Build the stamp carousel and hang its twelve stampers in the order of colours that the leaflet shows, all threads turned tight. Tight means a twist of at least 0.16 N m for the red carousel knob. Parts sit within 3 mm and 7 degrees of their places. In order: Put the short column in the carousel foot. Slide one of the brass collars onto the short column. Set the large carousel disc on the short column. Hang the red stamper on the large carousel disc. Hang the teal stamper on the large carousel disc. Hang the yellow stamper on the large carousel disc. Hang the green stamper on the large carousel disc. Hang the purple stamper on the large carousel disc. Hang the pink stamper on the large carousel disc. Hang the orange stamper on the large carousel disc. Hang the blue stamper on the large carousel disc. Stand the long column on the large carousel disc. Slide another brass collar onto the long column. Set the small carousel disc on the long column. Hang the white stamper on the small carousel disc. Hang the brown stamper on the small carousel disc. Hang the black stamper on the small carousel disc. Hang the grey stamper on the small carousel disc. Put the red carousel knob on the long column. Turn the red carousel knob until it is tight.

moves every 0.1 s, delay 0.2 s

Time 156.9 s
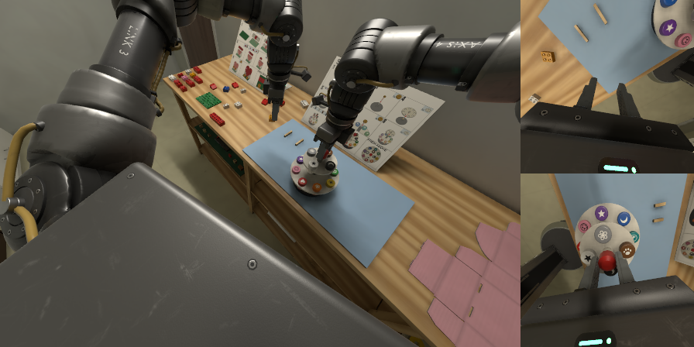C555 R553603345500600500579500562029e585516294 L518601390500600500483500401037e465511363

R501500499500563500500e500501501
R501500499499563500500e498498500
R501500499499563500500e497497500
R501500499499562500500e499500500
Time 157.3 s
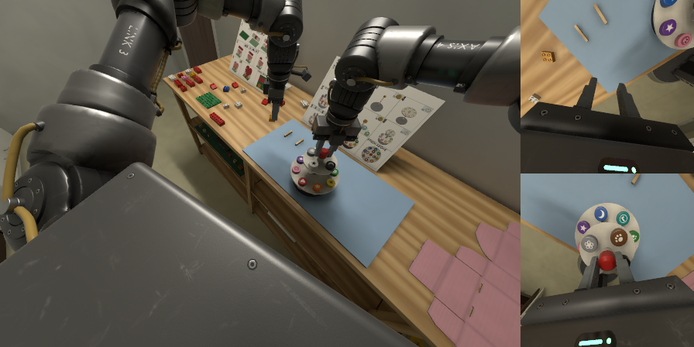C555 R554603345500600500599500485029e586517294 L518601390500600500483500401037e465511363

R501500499500562500500e499499500
R501500499500563500500e499500501
R501500499499562500500e499501501
R501500499499563500500e499501501
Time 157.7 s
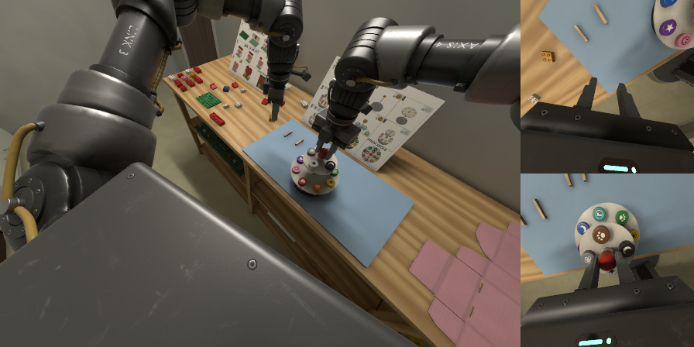C555 R554603345500600500556500417029e586516294 L518601390500600500483500401037e465511363

R500500499500563500500e499499500
R500500499500562500500e499499500
R501500499499562500500e499500500
R501500499499562500500e499502501
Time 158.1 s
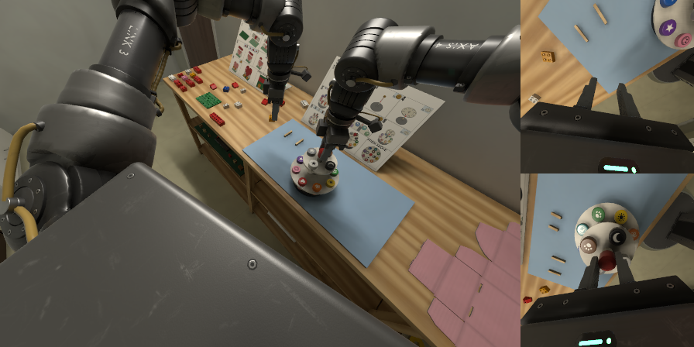C555 R554603345500600500478500403029e586517294 L518601390500600500483500401037e465511363

R501500499499562500500e499501501
R501500499499562500500e500502501
R501500499500562500500e500501501
R500500499500559500500
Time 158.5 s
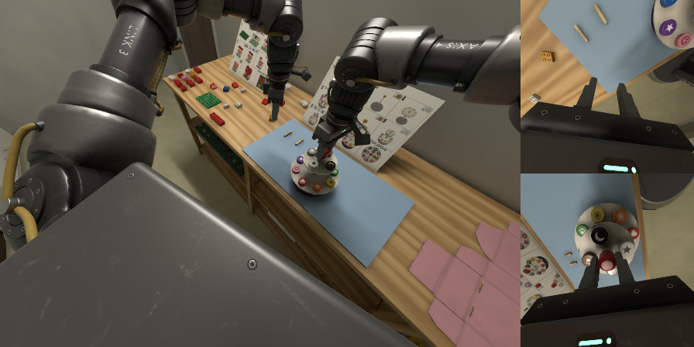C555 R554603345500600500413500450029e586517294 L518601390500600500483500401037e465511363

R501500499500540500500
R501500499499518500500
hold
hold
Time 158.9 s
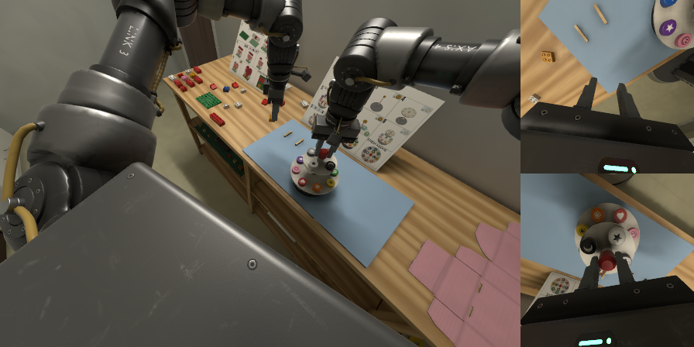C555 R553603345500600500402500521029e586519294 L518601390500600500483500401037e465511363

hold
R501500499500500500510
R501500499500500500509
R500500500
